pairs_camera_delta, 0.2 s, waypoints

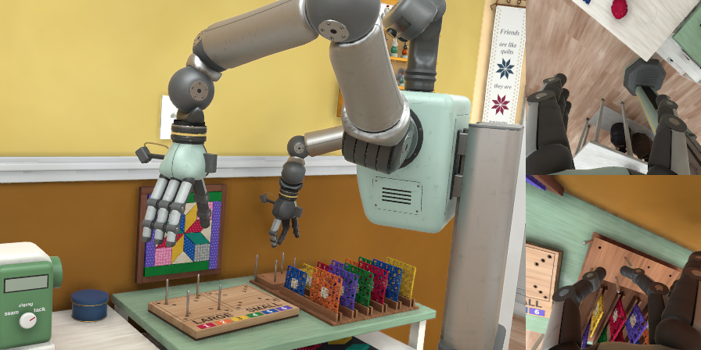R 47 211 2047, -21 94 26, 48 -14 87, 20, tips 0 -20 145, 23 102 130, 0 18 147, -23 96 135. L -136 89 1095, -7 99 14, 41 -10 91, 126, tips 0 76 145, 23 -74 147, 0 -74 147, -23 -74 147. Base. Camera 635, 8 -99 -14

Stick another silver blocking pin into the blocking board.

R: position x=+20 y=+6 z=+24 rotation rx=+1.6 ry=+2.6 rz=-0.5 grip=+1 thumb thumb_x=+0 thumb_y=+0 thumb_z=+0 index index_x=+0 index_y=+0 index_z=+0 middle middle_x=+0 middle_y=+0 middle_z=+0 ring ring_x=+0 ring_y=+5 ring_z=-5 | L: position x=+0 y=+0 z=+0 rotation rx=+0.0 ry=+0.0 rz=+0.1 | base forward=+0 left=+0 turn_left=+0.0
